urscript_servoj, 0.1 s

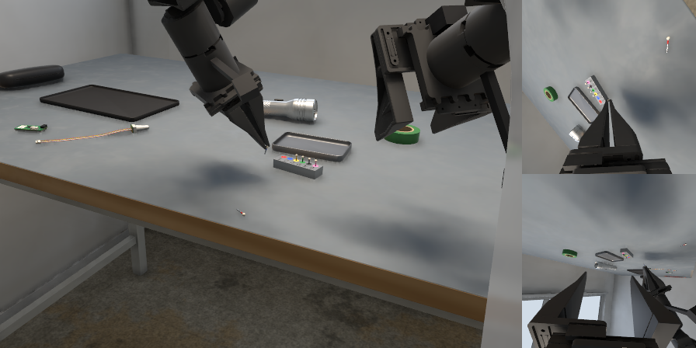R joints 15 49 63 21 57 -28, 630 -69 911, 45 68 -57, -84 54 -2, 75. L joints 13 46 74 30 86 78, 600 123 860, 47 -18 -86, -77 39 -50, 3. Camera 101 -252 1085, 73 55 -40, 61 -79 3
servoj([0.2642, 0.8605, 1.0970, 0.3627, 0.9987, -0.4951]) # right
rq_move(0) # right
servoj([0.2208, 0.8061, 1.2854, 0.5263, 1.5024, 1.3598]) # left
rq_move(245) # left

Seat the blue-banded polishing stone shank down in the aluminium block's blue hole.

servoj([0.1636, 0.9191, 1.1119, 0.6214, 1.3398, 1.5449]) # left
rq_move(250) # left
